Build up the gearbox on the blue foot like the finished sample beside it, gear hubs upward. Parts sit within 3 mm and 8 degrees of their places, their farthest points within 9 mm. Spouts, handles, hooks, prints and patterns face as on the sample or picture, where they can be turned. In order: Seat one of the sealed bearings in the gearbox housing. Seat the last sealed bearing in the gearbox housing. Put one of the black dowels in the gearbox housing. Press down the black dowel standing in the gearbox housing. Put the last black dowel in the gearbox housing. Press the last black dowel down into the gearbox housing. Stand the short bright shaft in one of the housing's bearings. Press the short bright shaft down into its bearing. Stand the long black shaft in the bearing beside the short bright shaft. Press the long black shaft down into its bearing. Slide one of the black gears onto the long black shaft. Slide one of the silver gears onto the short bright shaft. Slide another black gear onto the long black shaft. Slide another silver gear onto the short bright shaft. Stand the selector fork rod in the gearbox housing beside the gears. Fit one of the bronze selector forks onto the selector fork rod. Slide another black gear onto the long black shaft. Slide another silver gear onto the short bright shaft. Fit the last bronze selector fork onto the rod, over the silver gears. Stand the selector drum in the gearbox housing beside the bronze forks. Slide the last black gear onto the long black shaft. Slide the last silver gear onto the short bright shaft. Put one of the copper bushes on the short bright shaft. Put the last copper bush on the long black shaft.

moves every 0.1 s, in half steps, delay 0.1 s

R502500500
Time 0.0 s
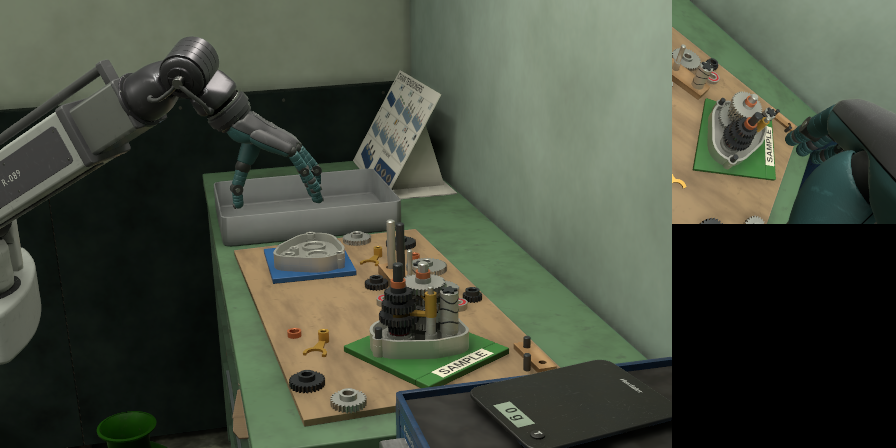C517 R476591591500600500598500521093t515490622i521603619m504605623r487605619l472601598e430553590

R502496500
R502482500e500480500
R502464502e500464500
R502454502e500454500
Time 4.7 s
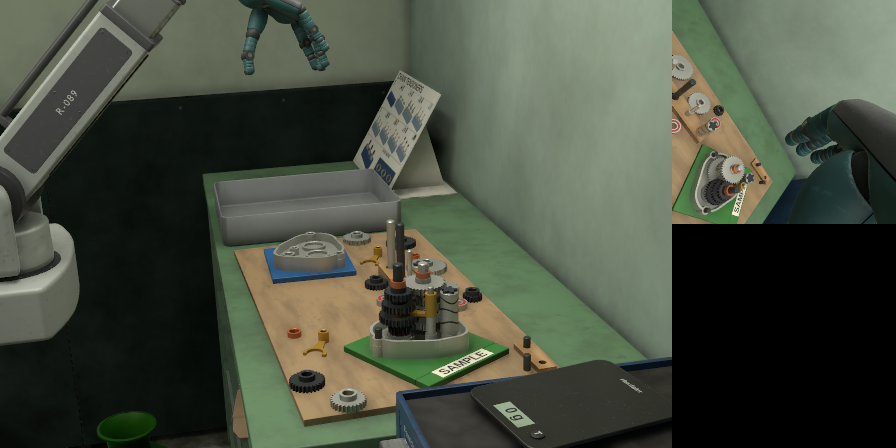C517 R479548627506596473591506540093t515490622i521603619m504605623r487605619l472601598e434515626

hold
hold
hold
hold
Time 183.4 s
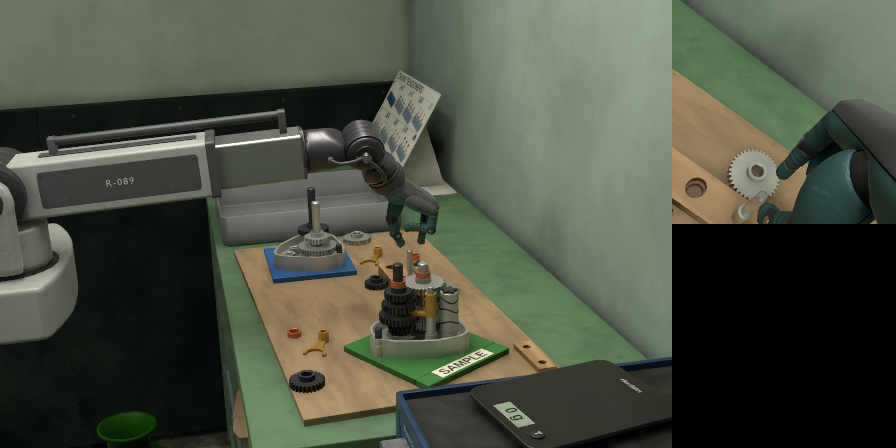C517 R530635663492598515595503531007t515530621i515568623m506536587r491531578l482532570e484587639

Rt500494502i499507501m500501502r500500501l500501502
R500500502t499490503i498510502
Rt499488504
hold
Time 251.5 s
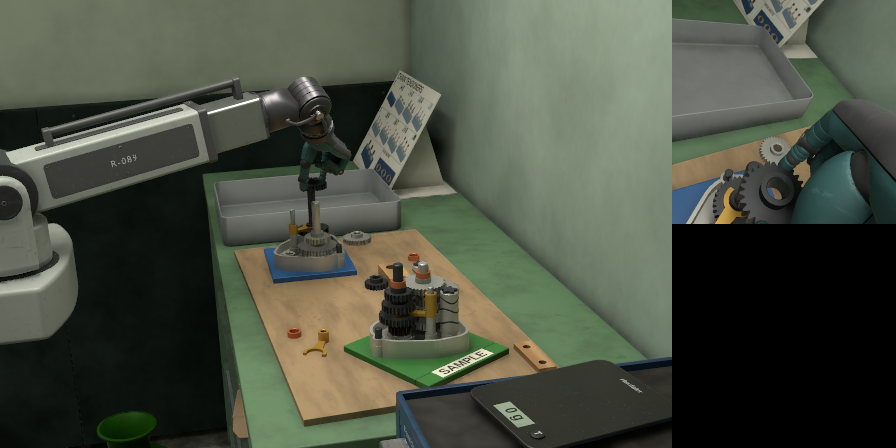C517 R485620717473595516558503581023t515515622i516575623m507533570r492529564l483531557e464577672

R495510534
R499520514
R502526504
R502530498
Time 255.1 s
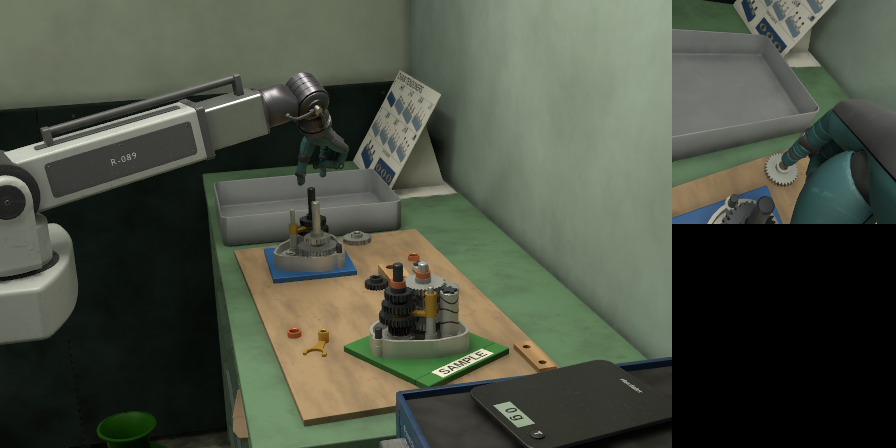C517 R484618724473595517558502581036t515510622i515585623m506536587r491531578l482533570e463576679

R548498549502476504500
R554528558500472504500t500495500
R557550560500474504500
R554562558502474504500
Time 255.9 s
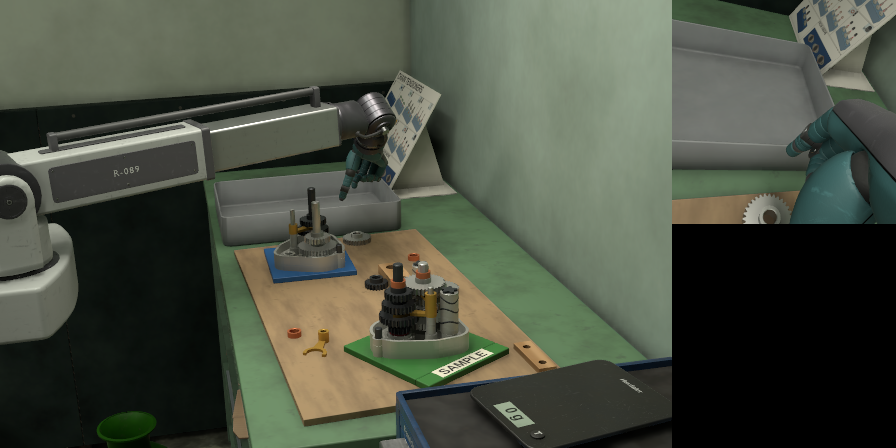C517 R503636746464593506526503597051t515500622i515595621m506536587r491531578l482532570e495588701

R519584519500492500500
R511570509500496500500
R504550502
R502526498
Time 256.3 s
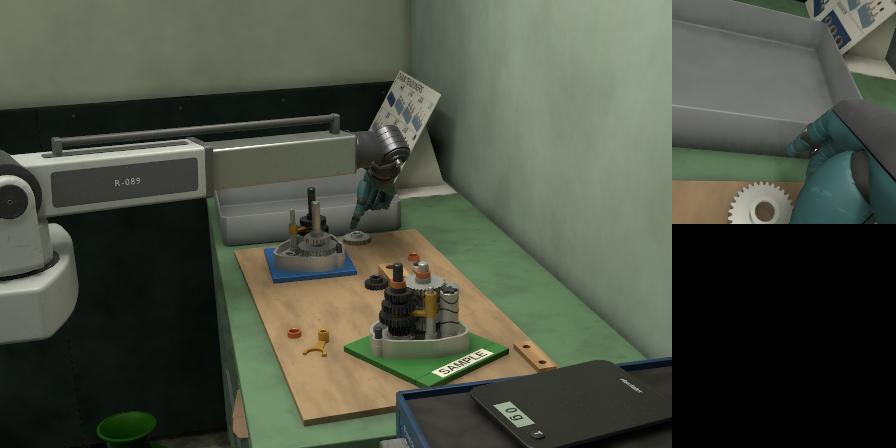C517 R507652750462593504519504598051t515500622i515595621m506536587r491531578l482532570e503604707

hold
hold
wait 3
R500498500
hold
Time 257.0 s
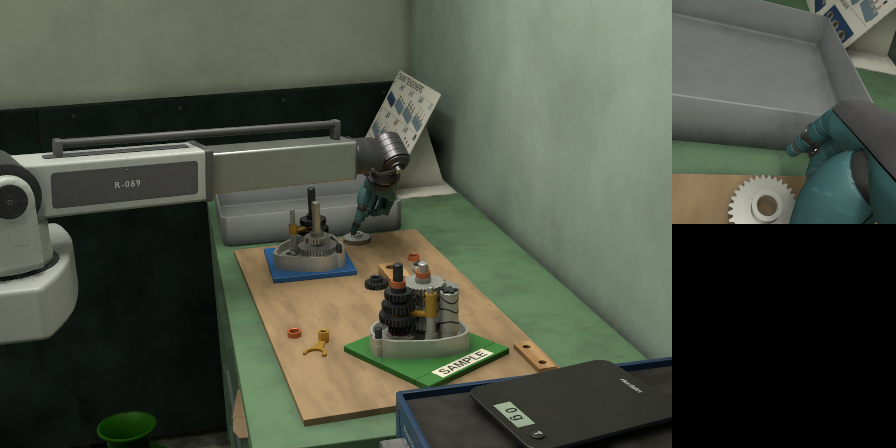C517 R507654750463593504520503598051t515500622i515595621m506536587r491531578l482532570e503607707

hold
hold
R500514498
R500532498
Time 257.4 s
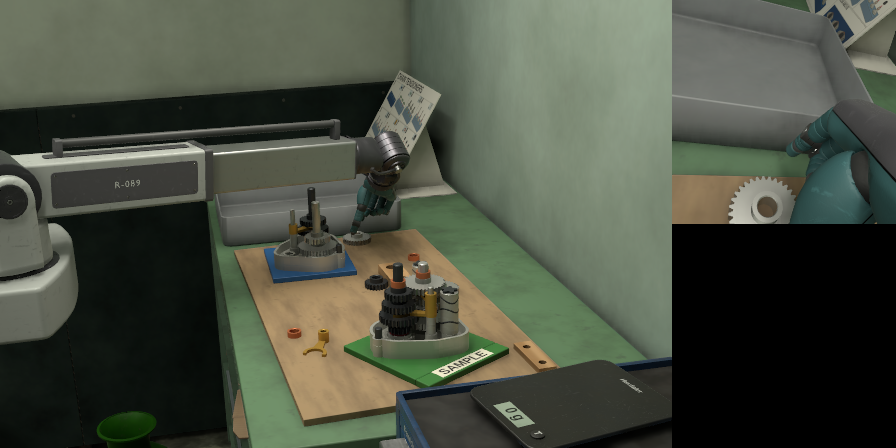C517 R507654750463593504520503598051t515500622i515595621m506536587r491531578l482532570e503606707

R500538498
R500532498
R502518498
hold
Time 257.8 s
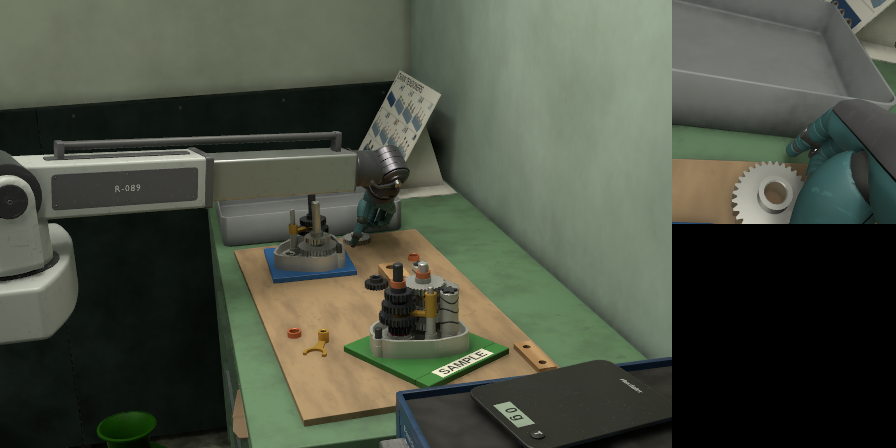C517 R507662750462593504520503598051t515499622i515595621m506536587r491531578l482532570e503613707

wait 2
Rt499504500i500497501
Rt499507500i500493501
Rt499511500i500490502
Rt499512500i500489501
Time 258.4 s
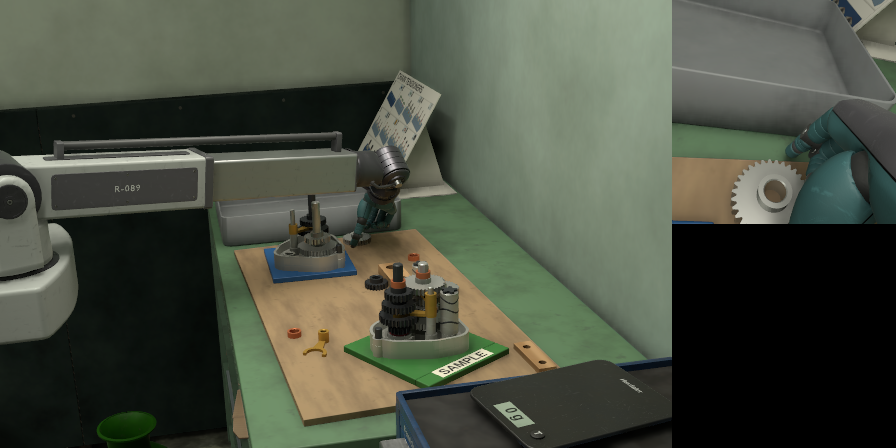C517 R507662750463593504520504598049t516500622i515592622m506536587r491531578l482532570e503613707

R500502500t499512500i500491501
Rt499510500i500491500
Rt499510500i500493500
hold
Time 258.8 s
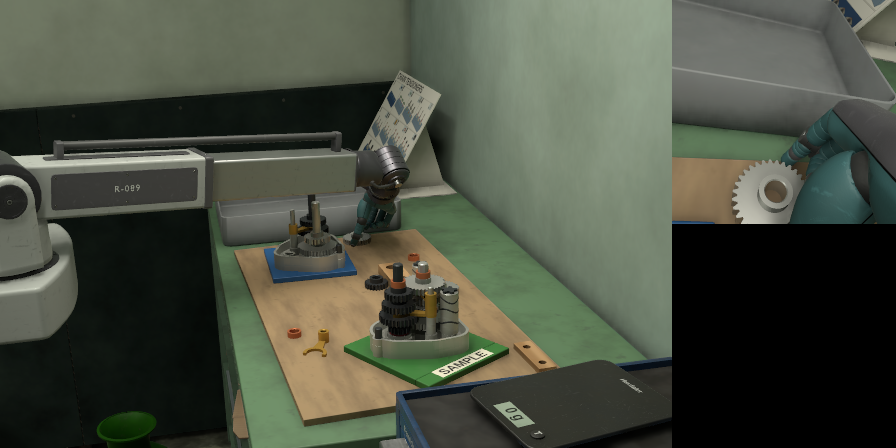C517 R507662750463593504520504598037t516506622i515582623m506536587r491531578l482532570e503613707

Rt499510500i500499500
Rt499512500
Rt499513500
Rt499508499i500490500m500500499r500500499
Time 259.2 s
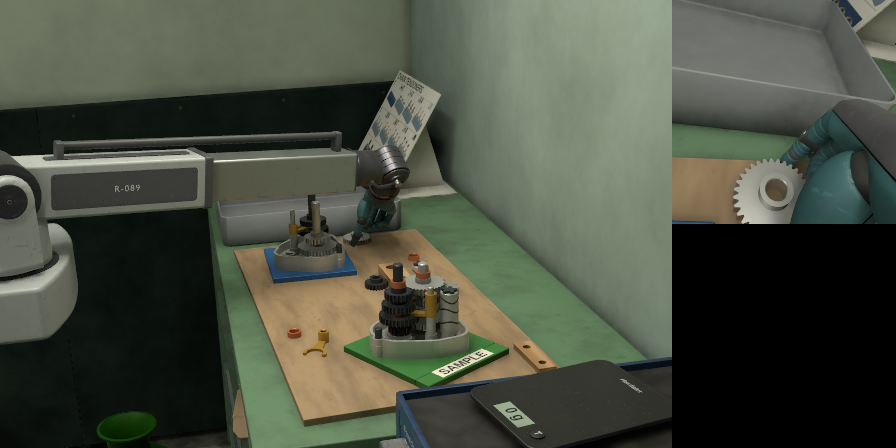C517 R507662750463593504519504598035t516508622i515582623m506536587r491531578l482532570e503613707

Rt500515498i501482499m501498496r500499496l501499497
Rt500521496i502475497l502499496
Rt500520497m500498496r500499496
Rt500520497i502476497m500498496r500499496l502500496
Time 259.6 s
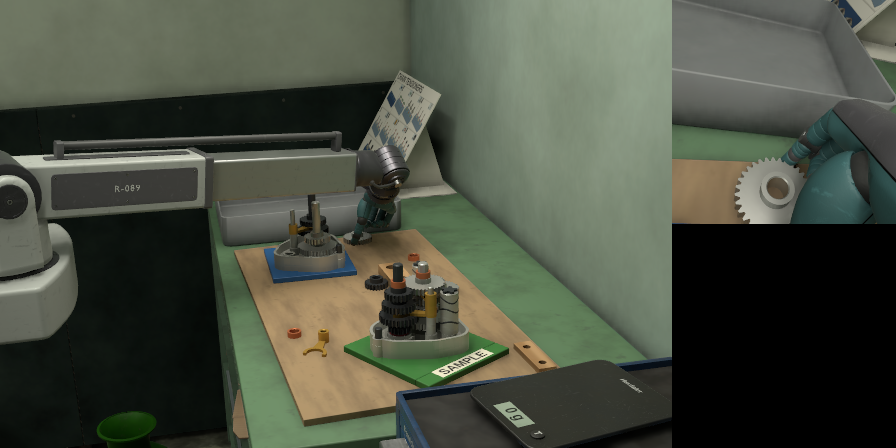C517 R507662751463593504520504598030t516512622i515580623m507534583r492530575l483532567e503613707

Rm500498496r500499496l501499496
Rm500499496r500499496
Rm500499496r500499496l501499496
R500492496m500499496r500499496l501500496
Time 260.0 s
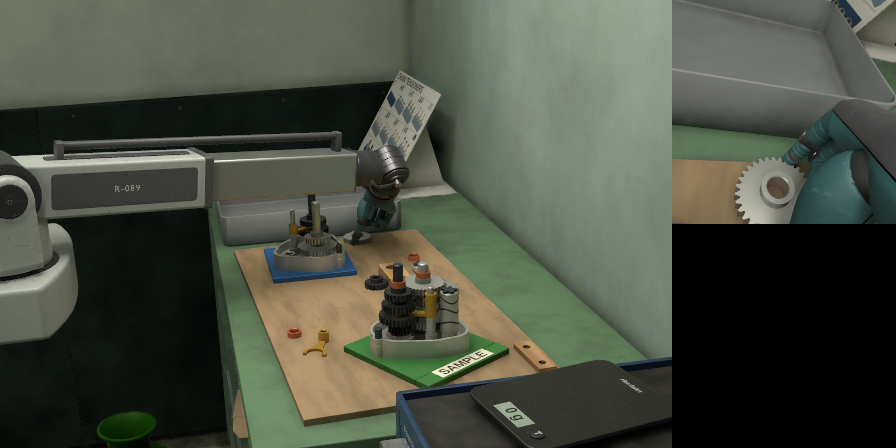C517 R507662751463593504520504598029t517512622i515580623m507533579r492529572l483531563e503613707

R499474492502502500500m500499496r500499496
R497456482502508500500t501518497m500499496r500499496l500500498
R491448467500514500500t501519496r500500496l500500498
R486442451500520500500m500500497r500500496
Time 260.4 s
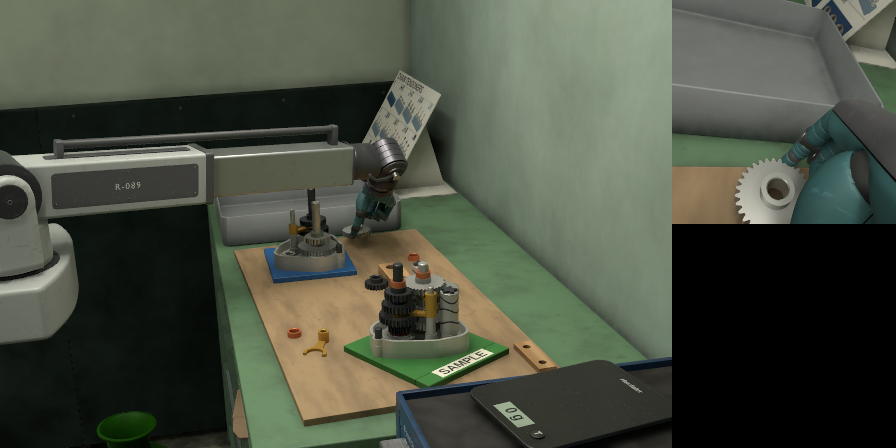C517 R506656748463593506523503597028t516512622i515579623m507531574r492528568l484530558e501609705

R481432435500528500500
R476424426500532500500
R476422422500532500500m500501498r500501497
R476424424500532500500
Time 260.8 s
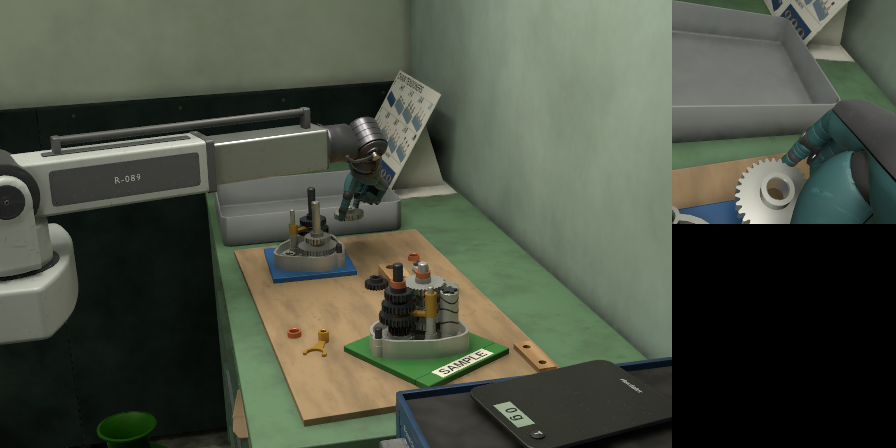C517 R502641734465593514544503590028t516512622i515579623m507532572r492528565l483530557e490596691

R478428425500532502500
R481434433500528502500
R486448447500522500500
R491468467498514500500
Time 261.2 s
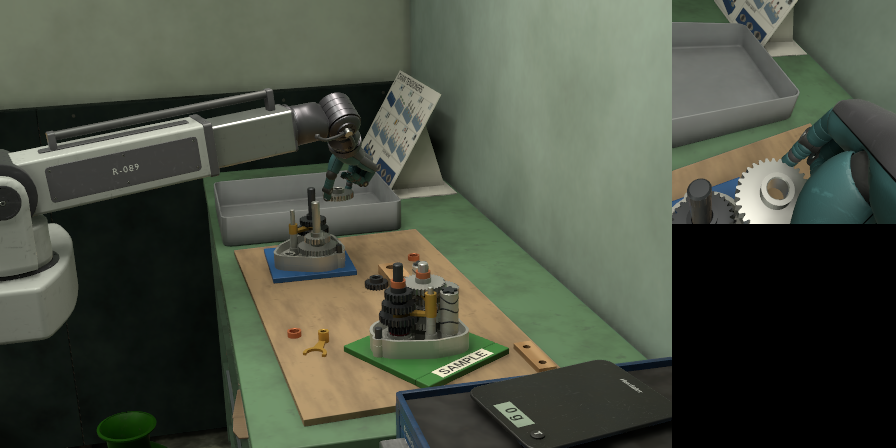C517 R497626719469593522563503578028t516512622i515579623m507532570r492529564l483531556e477584675

hold
hold
hold
hold
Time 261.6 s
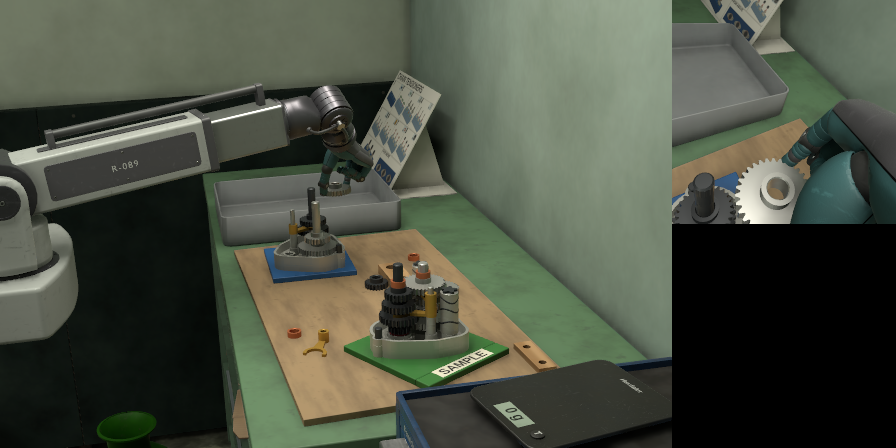C517 R496623717470593522566503575028t516512622i515579623m507532570r492529564l483531556e473580672

hold
R485498487
R466500474500500502500
R458500469500500504500
R460502469
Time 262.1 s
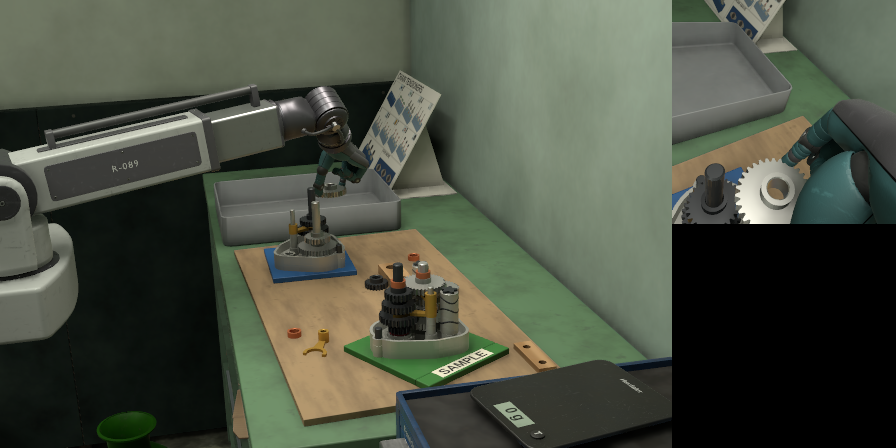C517 R493624714470593522566504575028t516512622i515579623m507532570r492529564l483531556e470580670

R472510478500500502500
R487516487
R498520494
R502524498
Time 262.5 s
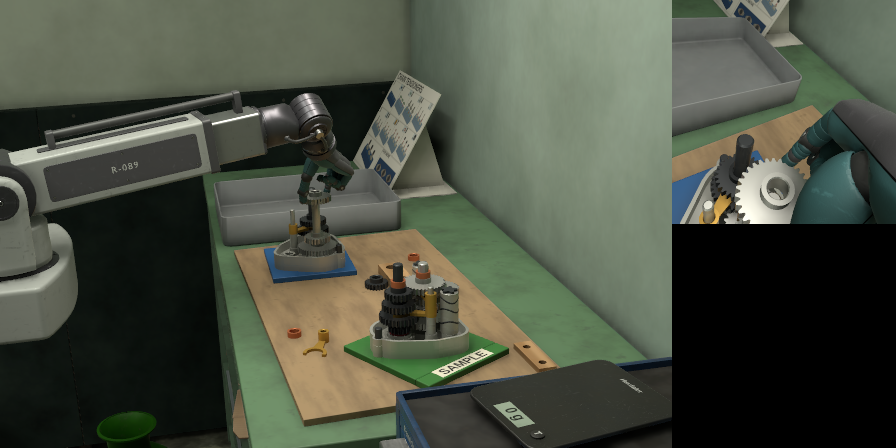C517 R486626710468592522566504575028t516512622i515579623m507532570r492529564l483531556e464582666

R504528500
R504532500
R504540498
R502546498
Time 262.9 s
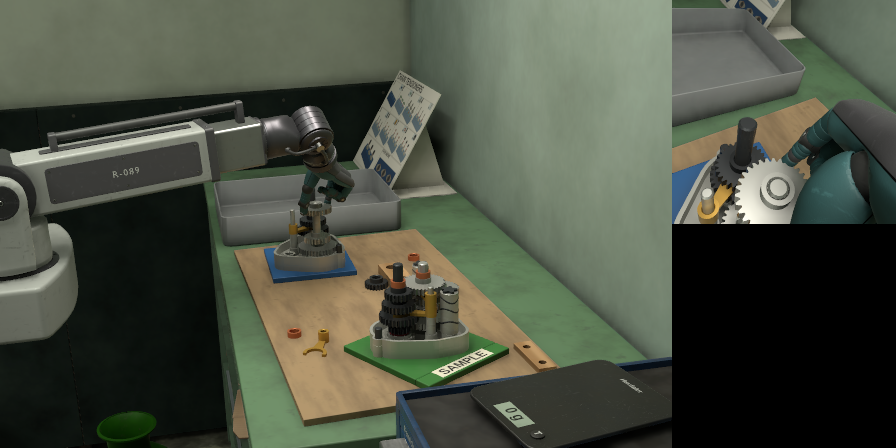C517 R486632710468592522566505575028t516512622i515579623m507532570r492529564l483531556e464588666

R502542498
R502530498
R502516498
hold
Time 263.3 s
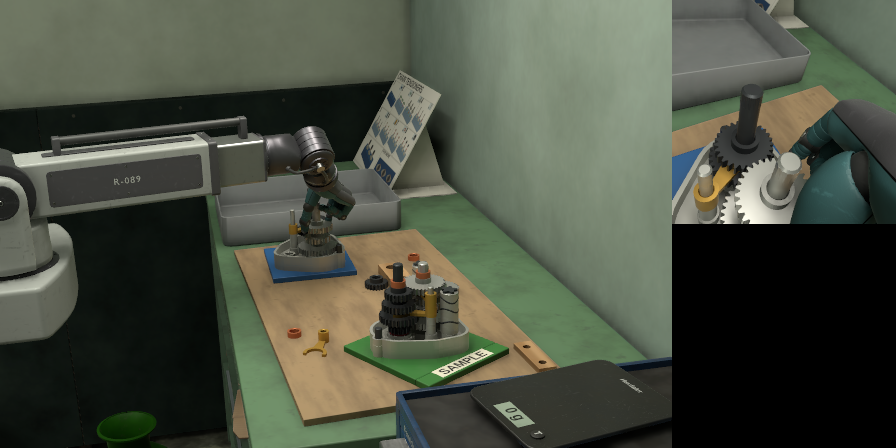C517 R486641710468592522566505575028t516512622i515579623m507532570r492529564l483531556e464595665

hold
Rt501515498i501483499
Rt500505500i500494500r500500499
Rt500499500i500501500r500500501l499500500
Rr499500500l499500500
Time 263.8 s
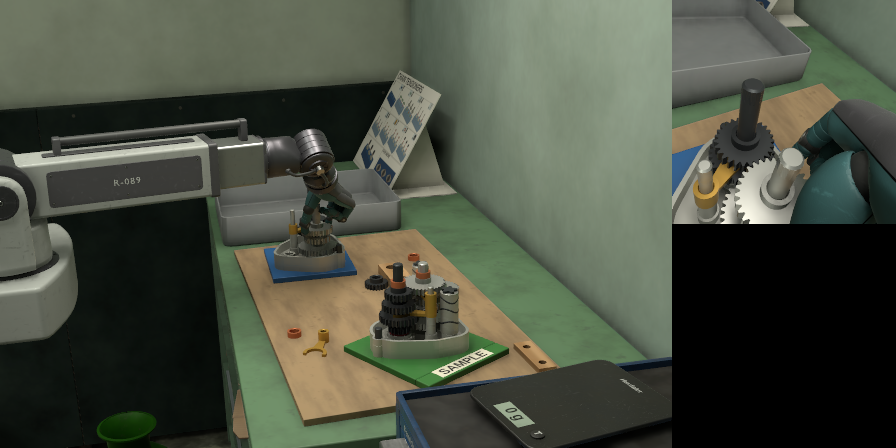C517 R486642710468592522566505575029t516512623i515579623m507532570r492529564l483531556e464595666

Rr500500499l501500500
Rt500499500i500501500r500500499l501500500
Rt500498500i500502500
Rt500497500
R502498498t500498500
R502484498t499501500i500501500m500501508r500500503l500499505
R502464498t499503500m500501511r499501510l500501508
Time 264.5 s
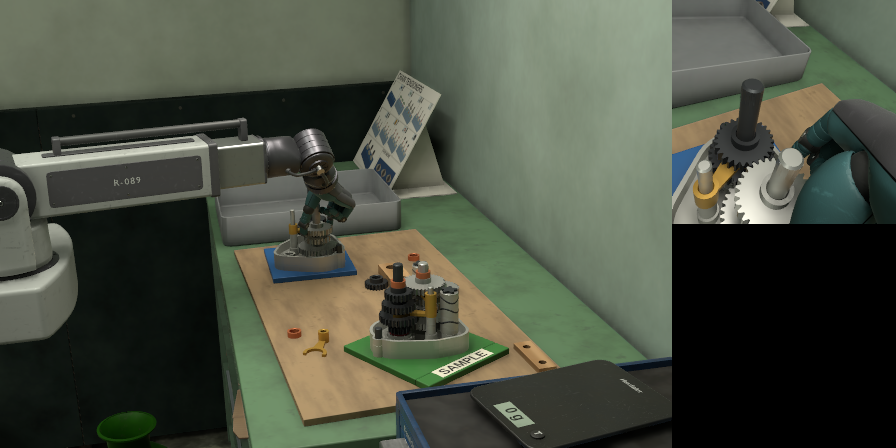C517 R486642710468592522566505575035t516508623i515583623m507532570r493529564l483530556e464595665

R502444500m500502511l500500507
R502434500m500503509r499501506l500502509
R502438498r499502505l499502507
R502450498t500501499r500501503l499502506
